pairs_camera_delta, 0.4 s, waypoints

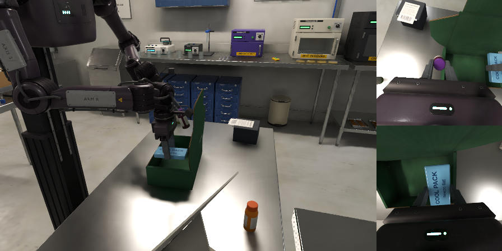R -64 89 821, 10 91 40, -19 41 -89, 55. L -40 -61 991, 64 74 21, -19 42 -89, 28. Base. Camera 544, -1 -91 -42

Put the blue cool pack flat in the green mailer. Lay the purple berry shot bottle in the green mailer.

R: position x=+4 y=-2 z=+5 rotation rx=+0.3 ry=-0.2 rz=+0.0 grip=-4 | L: position x=-3 y=+2 z=-5 rotation rx=+0.0 ry=-0.2 rz=-0.5 grip=-4 | base forward=+0 left=+0 turn_left=-0.1
